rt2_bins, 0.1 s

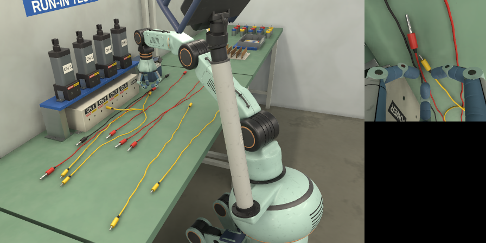R 636 -109 42, 1 -1 -100, -85 52 -1, 24, tips 0 -20 133, 17 10 133, -17 10 132. Base. Camera -434 888 631, 57 -67 -48, -77 -64 -3

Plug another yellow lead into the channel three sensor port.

0 128 127 120 128 128 128 199 128 126 128 130 129 128 126 129 128 128 128 128
